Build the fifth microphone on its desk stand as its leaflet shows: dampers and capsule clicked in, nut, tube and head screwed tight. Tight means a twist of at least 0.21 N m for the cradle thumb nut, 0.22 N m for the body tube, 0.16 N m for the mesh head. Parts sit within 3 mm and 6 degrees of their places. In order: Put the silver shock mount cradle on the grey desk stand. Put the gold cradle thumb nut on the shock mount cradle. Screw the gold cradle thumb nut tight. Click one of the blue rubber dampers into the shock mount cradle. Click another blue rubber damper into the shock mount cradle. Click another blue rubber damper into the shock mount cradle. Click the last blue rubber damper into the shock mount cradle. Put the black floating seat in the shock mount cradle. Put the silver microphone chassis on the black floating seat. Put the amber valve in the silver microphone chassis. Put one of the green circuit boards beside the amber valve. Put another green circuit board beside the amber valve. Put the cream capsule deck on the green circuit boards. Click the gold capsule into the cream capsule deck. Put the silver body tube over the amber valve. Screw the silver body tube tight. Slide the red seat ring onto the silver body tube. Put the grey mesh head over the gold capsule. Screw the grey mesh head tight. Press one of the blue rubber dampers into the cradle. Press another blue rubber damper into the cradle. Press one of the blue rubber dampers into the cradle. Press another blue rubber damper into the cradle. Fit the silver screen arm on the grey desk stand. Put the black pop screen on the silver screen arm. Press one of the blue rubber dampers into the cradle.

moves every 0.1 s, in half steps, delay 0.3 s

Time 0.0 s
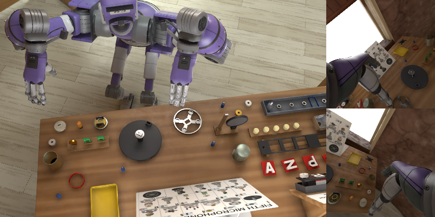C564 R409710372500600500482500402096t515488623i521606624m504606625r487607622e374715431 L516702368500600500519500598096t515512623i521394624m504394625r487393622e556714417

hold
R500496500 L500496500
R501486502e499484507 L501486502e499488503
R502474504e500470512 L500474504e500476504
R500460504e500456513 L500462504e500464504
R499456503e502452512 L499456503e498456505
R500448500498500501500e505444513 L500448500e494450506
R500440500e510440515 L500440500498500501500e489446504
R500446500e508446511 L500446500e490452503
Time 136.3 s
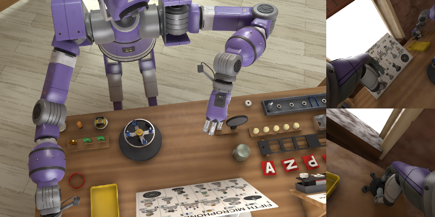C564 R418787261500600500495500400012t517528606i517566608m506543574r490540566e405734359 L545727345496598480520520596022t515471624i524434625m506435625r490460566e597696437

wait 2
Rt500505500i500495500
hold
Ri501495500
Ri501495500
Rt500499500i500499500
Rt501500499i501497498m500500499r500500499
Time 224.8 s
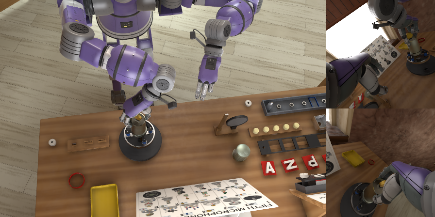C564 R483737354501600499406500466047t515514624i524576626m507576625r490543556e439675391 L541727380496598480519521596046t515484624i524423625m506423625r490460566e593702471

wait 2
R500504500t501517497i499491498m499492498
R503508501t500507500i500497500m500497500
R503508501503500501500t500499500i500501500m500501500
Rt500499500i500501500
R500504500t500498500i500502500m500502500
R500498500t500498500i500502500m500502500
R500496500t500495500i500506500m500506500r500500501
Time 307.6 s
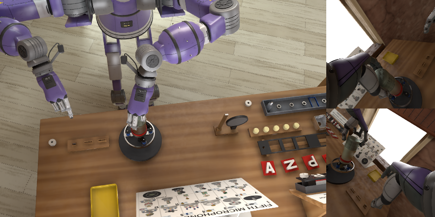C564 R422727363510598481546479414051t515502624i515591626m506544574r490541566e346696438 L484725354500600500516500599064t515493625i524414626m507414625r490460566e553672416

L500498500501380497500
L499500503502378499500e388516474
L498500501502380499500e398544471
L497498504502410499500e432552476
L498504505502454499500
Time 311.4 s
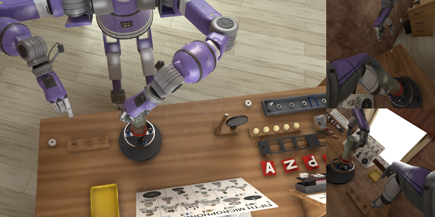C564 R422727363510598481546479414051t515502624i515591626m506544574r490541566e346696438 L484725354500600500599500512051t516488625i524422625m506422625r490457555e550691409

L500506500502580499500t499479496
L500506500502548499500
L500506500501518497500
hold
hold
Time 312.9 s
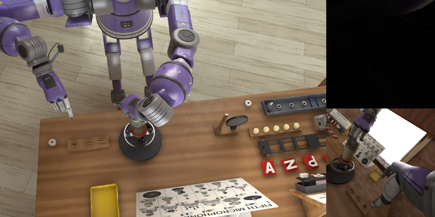C564 R422727363510598481546479414051t515502624i515591626m506544574r490541566e346696438 L483725354499600500573500431051t515488624i524422625m507422625r490457555e522690401

L499502498499494498500t500502500i500498500m500498500
L500500500499462498500t500505500i500494500m500494500r500501502
L500500500500426500500i500493500r500501505
L503498501498402501500t500502500i500496500r500503506e635512534
L502498499498390501500t500499500r500502507
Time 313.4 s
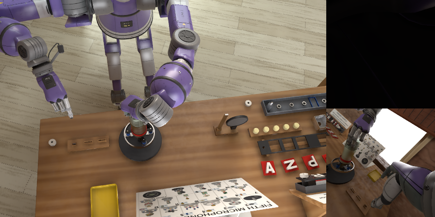C564 R422727363510598481546479414051t515502624i515591626m506544574r490541566e346696438 L483726354500600500576500435057t515491624i524419626m507418626r490457555e522691401

L500496500499384503500r500501505e608484548
L498498501500386504500r500500504
L498496501499388503500
L498498501499394503500
L500498500499398503500e513440525
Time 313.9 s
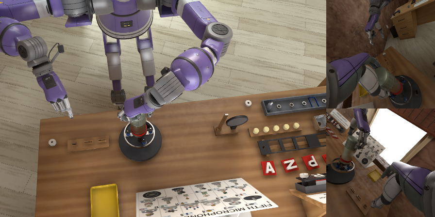C564 R422728363510598481546479414051t515502624i515591626m506544574r490541566e346696438 L484726353502600500596498529064t515493624i524414626m507414626r490460565e555690412

L500498500498398501500
L500496500498396501500
L500500500498392501500
L499500498500386500500e423454476
L499498498500380500500
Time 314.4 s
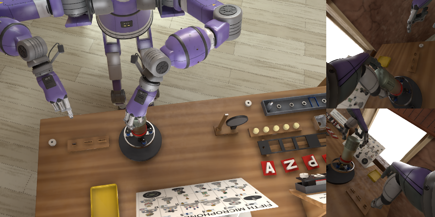C564 R422727363510598481546479414051t515502624i515591626m506544574r490541566e346696438 L484725354501600501543499590064t515493624i524414626m507414626r490460566e558679417

L499496498499378498500e392468470
L498498501499378498500
L501500502501380497500
L499500503502378499500e389512476
L499500503502378499500e393534474
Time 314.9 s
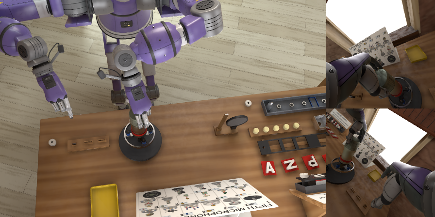C564 R422727363510598481546479414051t515502624i515591626m506544574r490541566e346696438 L484725353499600500445500584064t515493624i524414626m507414626r490460566e539669411

L497498504502408499500
L497502504502454499500
hold
hold
hold
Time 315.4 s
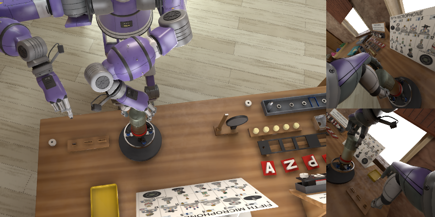C564 R421728363510598481546479414051t515502624i515591626m506544574r490541566e346696438 L484725353500600500400500506064t515493624i524414626m507414626r490460566e515674405

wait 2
Lt500499500m500501500
Lt500495500i500504500m500505500
hold
Lt500495500i500504500m500505500
L501500502t499500500i500505500m500506500
L501500502500502500500
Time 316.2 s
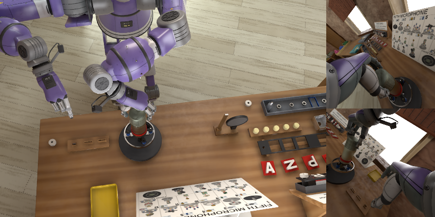C564 R422727363510598481546479414051t515502624i515591626m506544574r490541566e346696438 L484725354500600500400500504062t515491624i524415626m507415626r490460566e514674405

Lt500501500i500505500m500500499
Li499505500
L498500501500508500500t500496500i499502500m500503499
L498502501500546500500t500487499i499505499m500508499r500500498e533476510
L500506500500590500500t501480498i499508499m499511499r500500497e568458520
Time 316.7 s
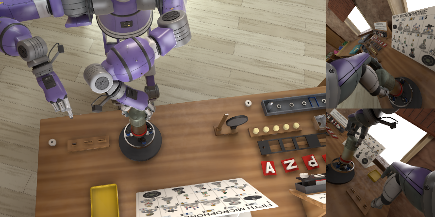C564 R422727363510598481546479414051t515502624i515591626m506544574r490541566e346696438 L484725354500600500400500505055t515490624i524421626m507421626r490460566e514674405

L500506500501614502500t501479497i499511498m499511498
L500506500503618501500t501478497i499512498m500512497r500500497
L499506498502616499500t500479497r500500497
L497504499500618500500
L498504501501616502500m500511498r500499497e602528529
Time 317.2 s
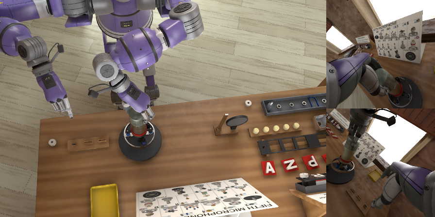C564 R422727363510598481546478414051t515502624i515591626m506544574r490541566e346696438 L484725354500600500417500555051t516488624i523422626m506422625r490460563e526668408

L500506500501616502500
L500506500501612502500
L500506500501608502500r500499498e557548517
L500504500501600502500
L500504500501598502500
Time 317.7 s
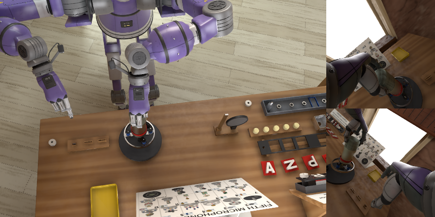C564 R422727363510598481546479414051t515502624i515591626m506544574r490541566e346696438 L483725354501600500504500600051t515488624i524422625m506422625r490459559e551673414

L502504499501582502500r500499499
L501504497501548502500
hold
hold
hold
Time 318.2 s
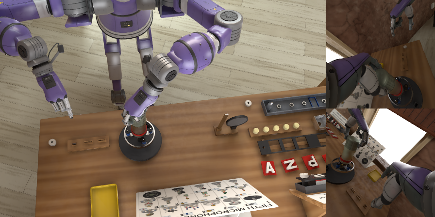C564 R422727363510598481546479414051t515502624i515591626m506544574r490541566e346696438 L483725354500600499583500556051t515488624i524422625m506423625r490457556e559686415

hold
Lt500487499i500506500m500507499
Lt500498500i500501500m500501500
L502504499502498499500t500501500i500499500m500499500
Lt500501500i500498500m500498500
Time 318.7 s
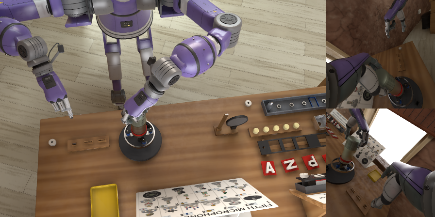C564 R422727363510598481546479414051t515502624i515591626m506544574r490541566e346696438 L483725354500600499584500554051t515488624i524422625m506423625r490457556e559686415

Lt500501500i500498500m500498500
L500502500500492500500t500502500i500498500m500498500
L500500500500460500500t500505500i500494500m500493500r500501503
L500498500500428500500t500504500r500502506
L500496500500410500500t500501500r500502507
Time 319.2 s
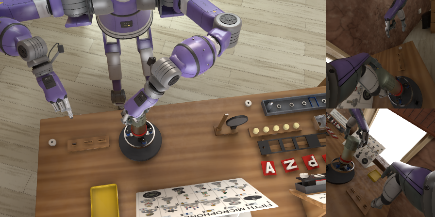C564 R422727363510598481546479414051t515502624i515591626m506544574r490541566e346696438 L483726354501600500584500554056t515491624i524420626m506420625r490457556e559686415

L500496500500404500500r500501505
L499496498500404500500r500501504
L499496498498410501500t500499500
L500498500498442501500e462474489
hold
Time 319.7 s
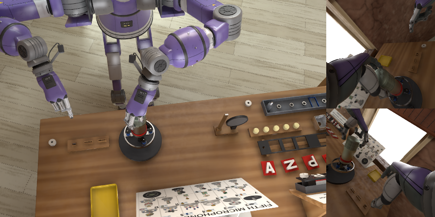C564 R422727363510598481546479414051t515502624i515591626m506544574r490541566e346696438 L484725354501600500539499592065t515494624i524414626m506414625r490459563e557678416

hold
L500500500
hold
hold
Lt500495500i500504500m500505500
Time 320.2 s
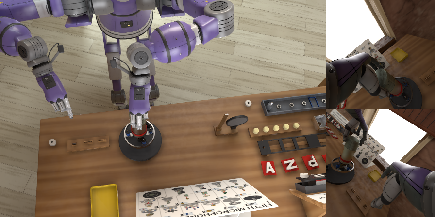C564 R422727363510598481546479414051t515502624i515591626m506544574r490541566e346696438 L484725354500600500497500600064t515493624i524414626m506414625r490460566e550672414

hold
Lt500495500i500505500m500505500
Lt499500500i500505500m500505500
Li500505500m500505500
L502498499t500501500i500505500m500505500
L503498501500502500500i500505500m500499500
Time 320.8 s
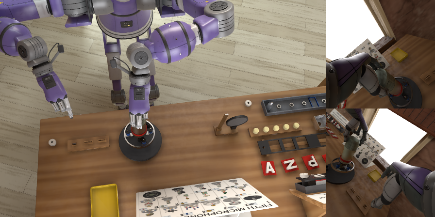C564 R422727363510598481546479414051t515502624i515591626m506544574r490541566e346696438 L484725354500600500497500600056t515489624i524419626m506419626r490460566e550672414

L501500502500506500500t500494500i499503500m500503499
L501506502500526500500t500481498i499507499m500508498r500499498
L500514500502546499500t501469495i498513497m500514496r500500497
L502518499502560499500t501467493i498516496m500516495
L501522502500558500500t501467492i498518496m500517495r500500497e533530510
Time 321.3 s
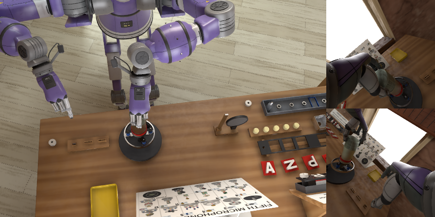C564 R422727363510598481546479414051t515502624i515591626m506544574r490541566e346696438 L484725354500600500505500600052t516489624i524423626m506422625r490460565e552673415

L503522501500538500500t501467493r500500497
Li499517497
Lr500499497
hold
L503520501502504499500
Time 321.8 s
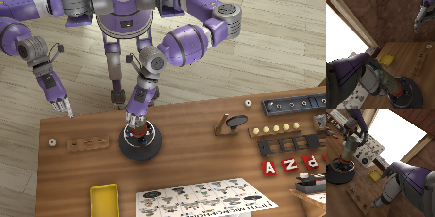C564 R422727363510598481546479414051t515502624i515591626m506544574r490541566e346696438 L483725354500600499541501591050t515488624i524424625m507423625r490460560e557678416

L503520501502516499500m499516496r500499498
L503520501502530499500
L504520500502538499500
L504522500502536499500t503467493r500499499
L503522501502524499500
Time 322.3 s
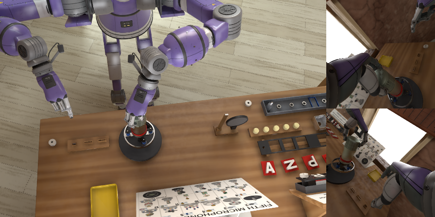C564 R422727363510598481546479414051t515502624i515591626m506544574r490541566e346696438 L483726354500600499550501586050t515488624i525424625m506423625r490458557e559680417

hold
hold
hold
L504520500504516500500
L503520501504532498500
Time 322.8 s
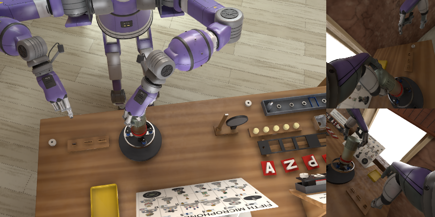C564 R422727363510598481546479414051t515502624i515591626m506544574r490541566e346696438 L483726354500600498564502577050t516488624i524424625m506423625r490457556e560682417

L503520501504538498500
L503520501502538499500e497520490
L503520501502526499500
hold
Lt497467493
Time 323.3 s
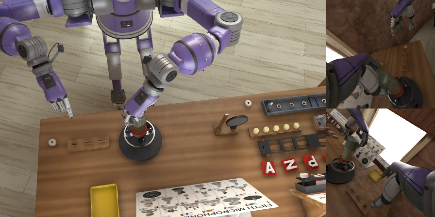C564 R422727363510598481546479414051t515502624i515591626m506544574r490541566e346696438 L483726354500600499578501562050t518488624i524424625m506423624r490457556e560685416

hold
hold
L503520501504514498500
L503522501504528498500
L503522501502534499500
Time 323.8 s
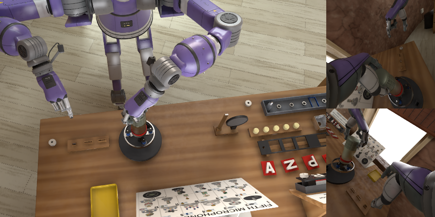C564 R422727363510598481546479414051t515502624i515591626m506544574r490541566e346696438 L483726354500600499583501556050t518488624i524424625m506424624r490457556e559686415

L503522501502534499500t496467493
L503522501502522499500t500467493
hold
hold
hold
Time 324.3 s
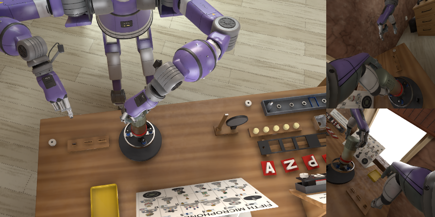C564 R422727363510598481546479414051t515502624i515591626m506544574r490541566e346696438 L483726354499600499593501537050t518488624i524424625m505424624r490457556e558689413

L503520501503510496500
L503520501503516496500
L502522499502514499500t497467493
hold
hold
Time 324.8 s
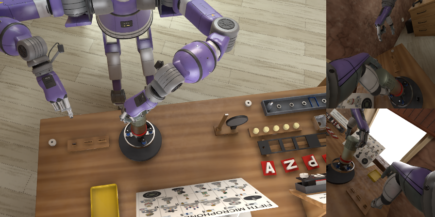C564 R422727363510598481546479414051t515502624i515591626m506544574r490541566e346696438 L483726354500600499595500531049t521488624i524424625m505424624r490457556e556690412

L503520501
L503520501504500498500
L503516501504486498500t497467493
L503514501502472499500
L503514501502478499500e512488509
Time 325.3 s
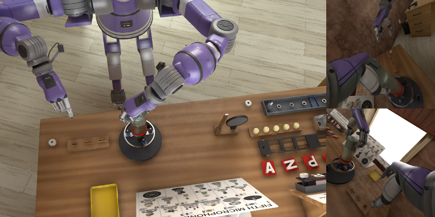C564 R422727363510598481546479414051t515502624i515591626m506544574r490541566e346696438 L483726354499600499596501529049t521488624i524424625m505424624r490457556e556691412

Lt501466493m500516496e505494504
L502514499502498499500
Lt504467493
hold
Lt505466493i497516497
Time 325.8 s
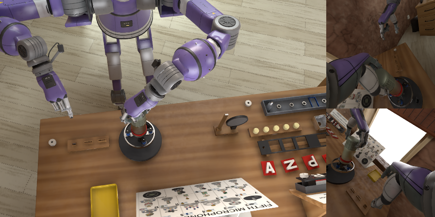C564 R422727363510598481546478414051t515502624i515591626m506544574r490541566e346696438 L483726354500600499591501542050t516488624i525424625m506423624r490457556e558688414

L499500498500500500500
hold
L502502499
hold
hold
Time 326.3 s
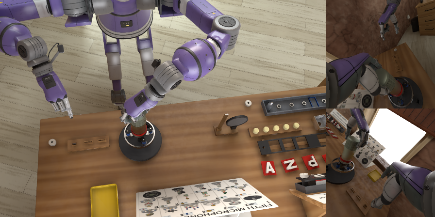C564 R422727363510598481546479414051t515502624i515591626m506544574r490541566e346696438 L483725354500600499591501542050t519488624i524424625m506424625r490457556e558688414

hold
L501510502t502475496i498513498m500513497
L503516501502498499500t501491499i499505499m500504499
Lt500501500i500499500m500499500
L503514501t500501500i500499500m500499500
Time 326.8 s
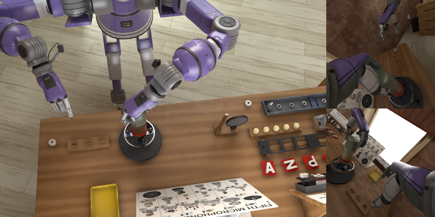C564 R422727363510598481546479414051t515502624i515591626m506544574r490541566e346696438 L483726354499600499591501542050t520488624i524423625m506424625r490457556e558688414

L501504502t500502500i500498500m500499500
L501492502t500502500i500498500m500498500
L500486500t499505500i500494500m500495500r500501501
L500486500t497504500i500493500m500492500r500501505
L500490500t497502500i500495500m501493500r500501505
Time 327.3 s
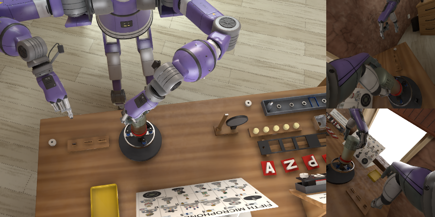C564 R422727363510598481546479414051t515502624i515591626m506544574r490541566e346696438 L484727354500600500590500543055t520490624i524421625m506421625r490457556e558689414

Lt497499500m501497500r500501505
Lt498499500r500501505
Lr500501504
Lr500501503
hold
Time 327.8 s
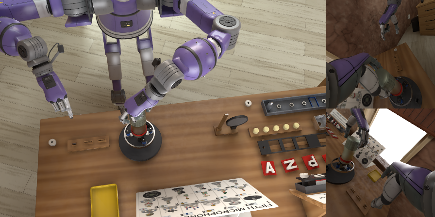C564 R422727363510598481546479414051t515502624i515591626m506544574r490541566e346696438 L484724354500600500590500543065t516494624i524414626m507413625r490459562e558688414

hold
L500474500
L502450499502496499500
L511442503500474500500e506454515
L521458509500448500500
L531472515500434500500
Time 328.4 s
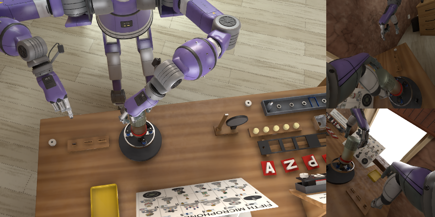C564 R422727363510598481546479414051t515502624i515591626m506544574r490541566e346696438 L484721354500600500590500543065t516493624i524414626m507413625r490460566e557686414

L532484517500430500500
L535492515500434500500
L535496515500442500500
L522498511500466500500
L509498504500486500500
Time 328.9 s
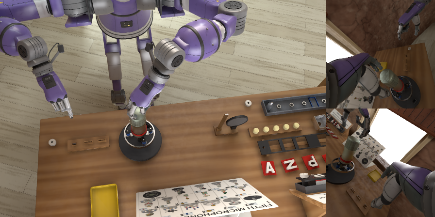C564 R422727363510598481546479414051t515502624i515591626m506544574r490541566e346696438 L489713356500600500565500576065t516493624i524414626m507413625r490460566e562676421

hold
hold
Li500499500
Lt516491501i501490499m500496501r500500502
Lt542470495i501476495m499483501r500501515
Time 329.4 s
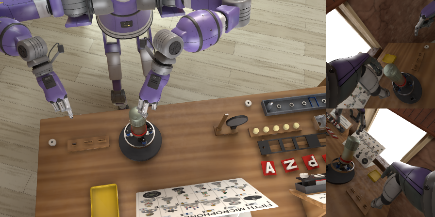C564 R422727363510598481546479414051t515502624i515591626m506544574r490541566e346696438 L494712358500600500541500591065t516493624i524414626m507413625r490460566e565673425

Lt554446479i502456482m499461496r497475547
Lt537429461i502460479m498445481r494424547
Lt498429454i501471479m498454477r493402518
Lt482454469i501486487r495420483
Lt486481487i500495495m499494495r499472486
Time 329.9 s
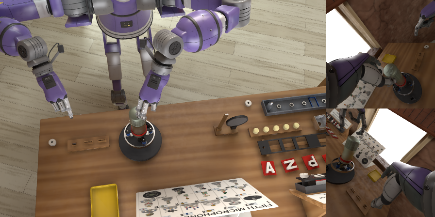C564 R422727363510598481546479414051t515502624i515591626m506544574r490541566e346696438 L494712359500600500542500591059t567455614i526378615m506384625r489452601e565673425

Lt494497500i501503503m500510508r500494495
Lt497507509i501512511m500555523r502526515
Lt490514515i502524518m501599497r505578509
Lt481519515i502521515m501594455r507598469
Lt480516509m500553439r506570443
